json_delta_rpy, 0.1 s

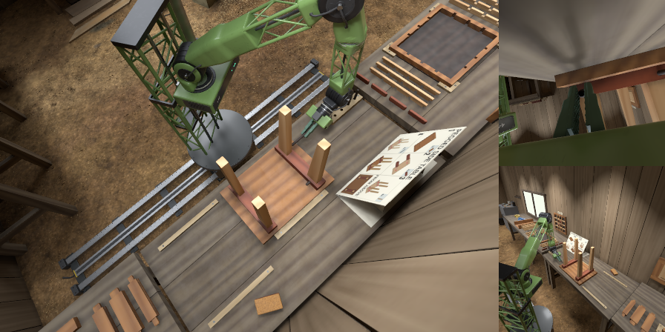R 619 -108 42, -43 -75 -50, 87 -50 1, 10. Base. Camera 714 -694 1157, -24 31 -92, 93 34 -13

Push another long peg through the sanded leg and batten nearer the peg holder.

{"arm": {"position": {"x": -1.0, "y": -2.1, "z": -0.2}, "grip": 0.00}}
